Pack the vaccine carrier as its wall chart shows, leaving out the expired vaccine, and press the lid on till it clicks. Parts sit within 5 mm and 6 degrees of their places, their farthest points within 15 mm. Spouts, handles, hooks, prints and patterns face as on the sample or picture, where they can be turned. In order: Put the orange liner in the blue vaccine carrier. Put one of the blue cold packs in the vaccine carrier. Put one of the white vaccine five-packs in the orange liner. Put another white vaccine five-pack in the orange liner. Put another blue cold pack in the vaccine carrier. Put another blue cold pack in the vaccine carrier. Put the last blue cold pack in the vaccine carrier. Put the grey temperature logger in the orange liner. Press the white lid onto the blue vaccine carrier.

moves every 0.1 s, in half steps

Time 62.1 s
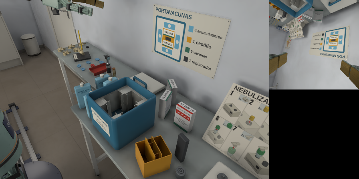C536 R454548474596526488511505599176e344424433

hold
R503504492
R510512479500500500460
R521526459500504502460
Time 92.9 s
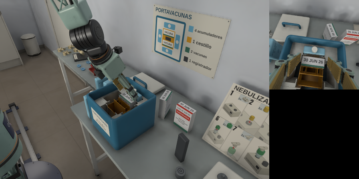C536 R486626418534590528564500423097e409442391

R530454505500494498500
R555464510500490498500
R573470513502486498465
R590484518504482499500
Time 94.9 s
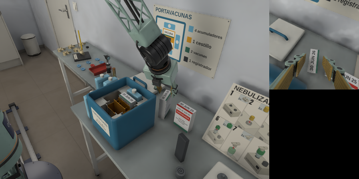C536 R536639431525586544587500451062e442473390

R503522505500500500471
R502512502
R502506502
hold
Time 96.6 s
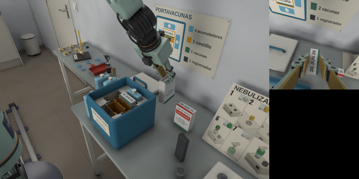C536 R534613431541583536570496429036e422453393

R487444496502536498500
R481444493503536496500
R477446492505536497500
R475450492505536497500
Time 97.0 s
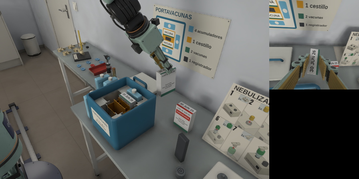C536 R530600429552581526548498412036e409443396

R471452489504536499500
R466454488504536499500
R464456487504536499500
R458464486504536501500
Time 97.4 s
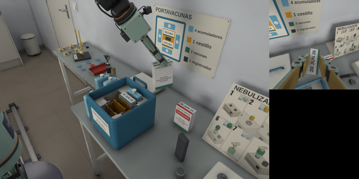C536 R524589426559580514522501402036e396435399

R456468486504536499500
R450474483504536501500
R447478480504536501500
R447482480504536503500
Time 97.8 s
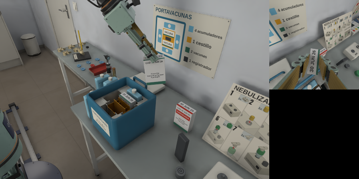C536 R513582423561579501494505400036e383429402

R445488480503536505500
R443494480503536505500
R443496480503536505500
R443500480503536507500
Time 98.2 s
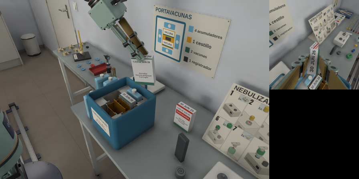C536 R501579418558580487467508406036e375426403

R445504480501536506500
R445508480501538506500
R444510482501538508500
R445516480500536510500
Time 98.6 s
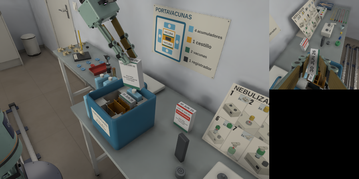C536 R488581414550583474442509419036e371425406

R445520480500536510500
R443526480500532512500
R443532480498524512500
R458530484496514511500
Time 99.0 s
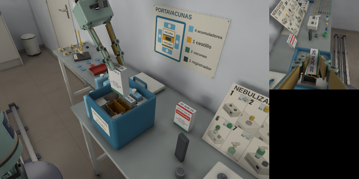C536 R475586409537586464425504434036e372425408

R477524492
R492514497497502506500
hold
hold
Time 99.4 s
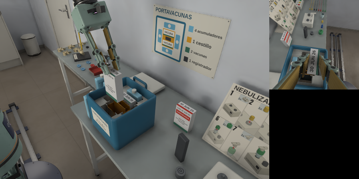C536 R472589408533586461423500436036e374426410

hold
R500516500
R500536500
R502552502
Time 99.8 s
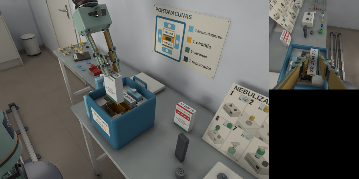C536 R472593408532586461423500436036e377428411

R500554502
R500550502
R500542500502500500500
R500540500
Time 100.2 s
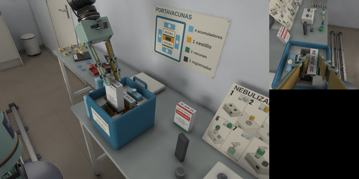C536 R472604408532586461423500436036e386432415

R500544500
R500558500
R500570500
R500580500
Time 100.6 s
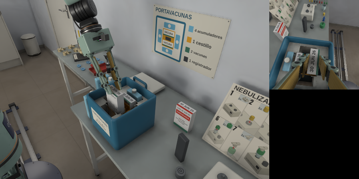C536 R472617408532587461423500436036e396438419

R498580500
R498568502
R500550502
R500530500
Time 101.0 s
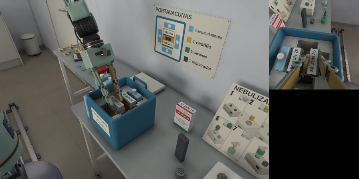C536 R472632408532586461423500436036e407448424

R500518500
hold
R498502500
hold
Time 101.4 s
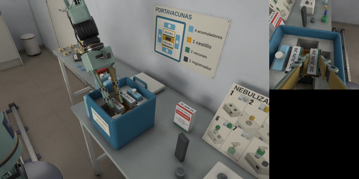C536 R472634408532586461423500436036e409449425

hold
R500502500500500502509
hold
hold
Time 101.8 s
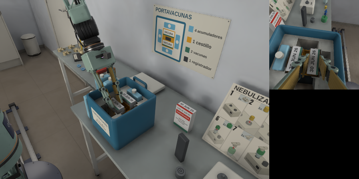C536 R472634408532587461423500436040e409449425

hold
hold
hold
R500484500
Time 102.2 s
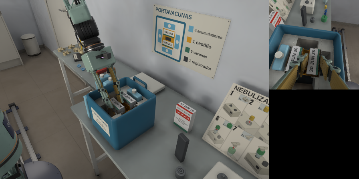C536 R472634408531587461423499436045e409449425

R498464500
R491434506
R479418517502498500500
R454422532502496502500
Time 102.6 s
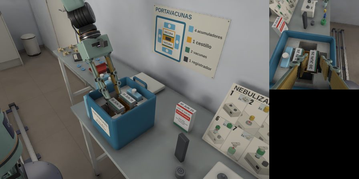C536 R469619411532587463424500435045e398440421

R430442549502494502503
R418470563503494505500
R412494564503494505500
R414520564503494505500
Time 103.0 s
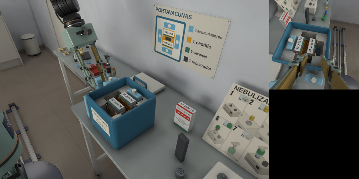C536 R451613424533588466427501431048e381432424

R417540558503494507500
R438560542505494507500
R461570526505494507500
R482560511
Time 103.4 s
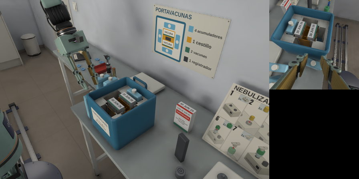C536 R440624432533589469430501428048e382437435

R493540503
R496520497
hold
hold
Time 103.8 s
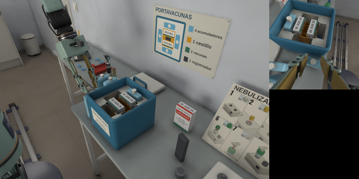C536 R439629432532590469430500428048e386440438

hold
R500488500
R500474500
R500452502
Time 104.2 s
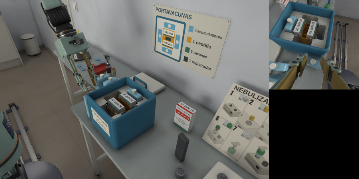C536 R439625432532590470430500428048e384438436

R499444506500504502540
R494478511503514505540
R493524515505524505540
R498546510505526505540
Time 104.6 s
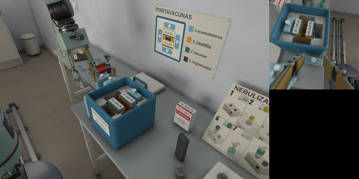C536 R438623434526591469422500437074e381435433

R499540504505522505540
R500530498504514503535
R502522498504506503500
R500510498502502500500
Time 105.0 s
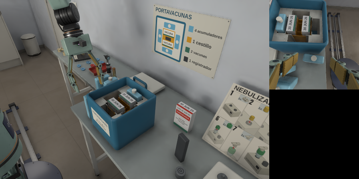C536 R438629434520593469417500445116e388440437

hold
hold
hold
R502514498
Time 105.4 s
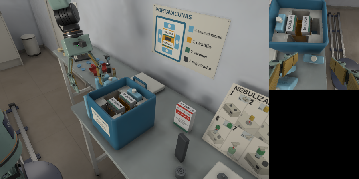C536 R438630434521593469417500445116e388440437

R505530495
R505544493
R505548493
R503540494
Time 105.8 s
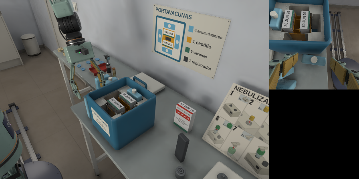C536 R439639433520593468417500445116e396446441

R503526496500500500465
R500512498
hold
hold
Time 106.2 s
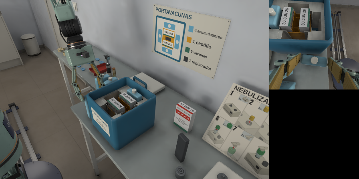C536 R440642432520593468416500445093e399449442

hold
hold
hold
hold
R500486500
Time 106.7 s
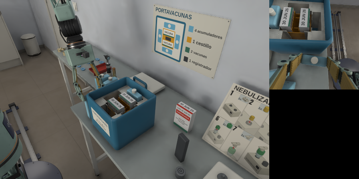C536 R440642432520593468416500445089e399449442

R500466500
R498434498
R500410500
R500394500
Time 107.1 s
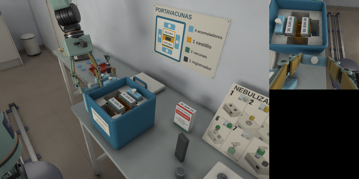C536 R439626432520593469417499445089e389440435

R502392500
R500392500
R502390500
R509390497500498498500
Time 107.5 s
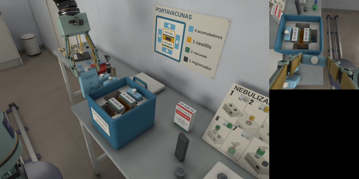C536 R439603432520593469417500445089e370427422

R517394497500494498500
R536402492498492498500
R557416490498492498500
R580450486498492498500
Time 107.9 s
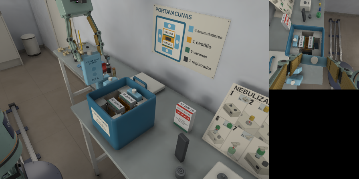C536 R449583430521593471420500440089e359421411

R594482484498492498500
R590514485497492495500
R569530488497494495500
R544532494
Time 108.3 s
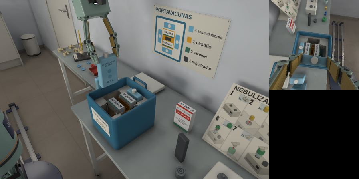C536 R466587427522593471423499436089e370425412

R521524498
R504512499
R498504500500498498500
hold
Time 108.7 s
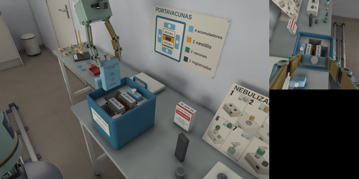C536 R467589427524593471424500435089e373427413

hold
R500516500
R500534502
R502552502
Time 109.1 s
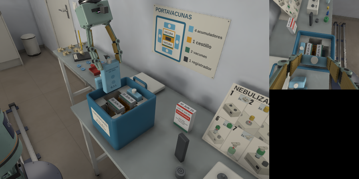C536 R468594427524593471424500436089e376428414

R500558502
R500554500500500500500
R498542500
R498536502
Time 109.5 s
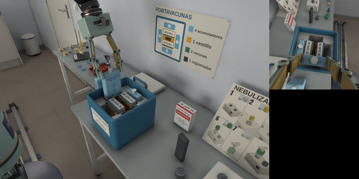C536 R468606427525593471423500436089e384432419

R498542500
R500556500
R500570500
R500578502
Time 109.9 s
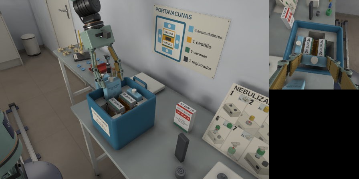C536 R468620427524593471423500436089e393438423

R498580500
R498568500
R498552502
R498530502
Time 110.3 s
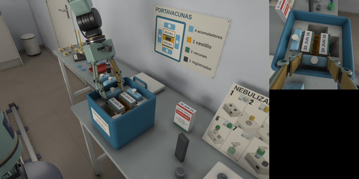C536 R467634427524593471423500436089e404447429

R500514500
R498504500
hold
hold
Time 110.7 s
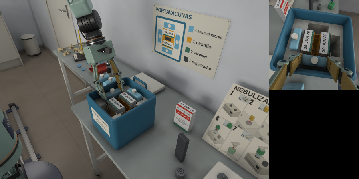C536 R467635427525593471424500435089e405448430

hold
R500502498500500500510
R500504498500500500509
hold
hold
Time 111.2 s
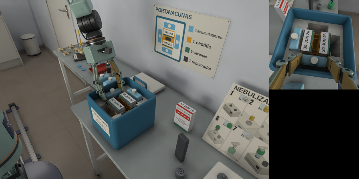C536 R467635427524593471424500436098e406448430

hold
hold
hold
R500486500
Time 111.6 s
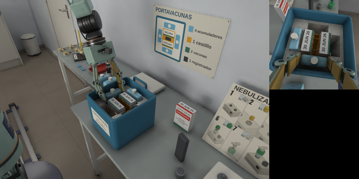C536 R467635427524593471424500436098e406448430

R500468500
R499444506500498500500
R495430517500494500500
R488434545498484498500
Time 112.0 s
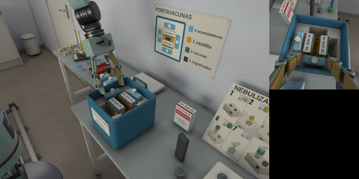C536 R467624429525593472425500434098e397442427

R483456572496472497460
R480484590496466497460
R477504593496466497460
R477522595498466498460
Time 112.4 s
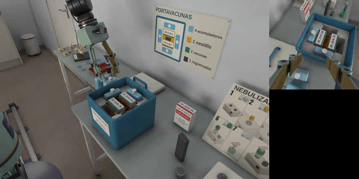C536 R463618444533591475439500420089e387439434

R480532592499466496466
R483536576501472496500
R485536560502478498500
R495532538502488500500
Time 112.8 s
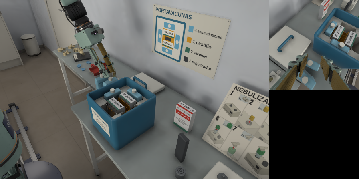C536 R459626463540590482460499408049e387443446

R499522518502494500500
R501512506
R500504500
hold
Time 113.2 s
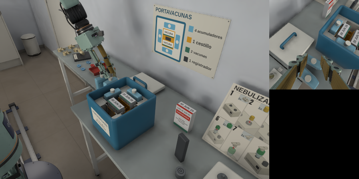C536 R459629466541590483463500407049e388445448

hold
R502506500
R502514498
R504522499
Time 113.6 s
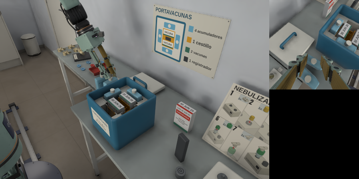C536 R459631466541590483463500407049e390446449

R505524497
R504522499
R504514499502500500464
R502506500
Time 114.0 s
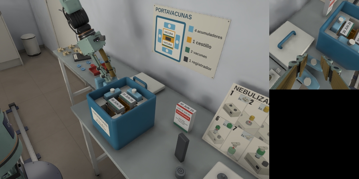C536 R460635465541590484463500407049e393449450

R500504500500500500500
hold
hold
hold
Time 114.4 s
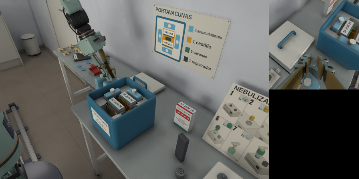C536 R460635465541590484463500407022e393449451

hold
hold
hold
R500484500
R500464500
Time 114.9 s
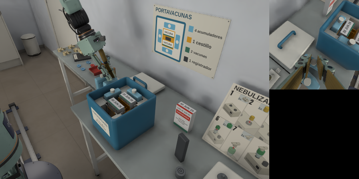C536 R460635465541590484463500407022e393449450

R500432498505498497500
R502410498507492493500
R499400494509480495500
R499410492509470495500
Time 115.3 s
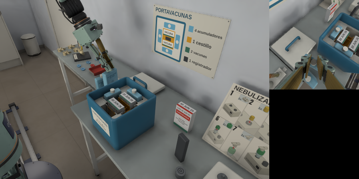C536 R460617465544589491470505405022e381437437

R502422488507466495500
R500432486505464497500
R501434484503464496500
R502434478503464494500
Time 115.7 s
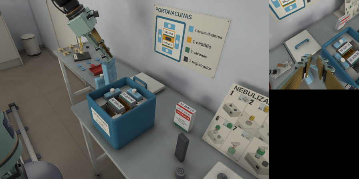C536 R460602462546588508497511401022e369427420

R503434474501464492500
R503436470501466492500
R504446468499470492500
R502454466497476493500
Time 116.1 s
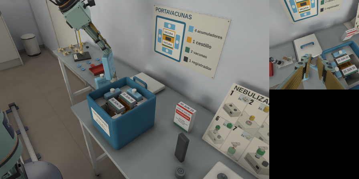C536 R461588456546586522524512404022e359421405

R504458468497478493500
R504458456495472491500
R506452442495468491500
R508454430494466491500
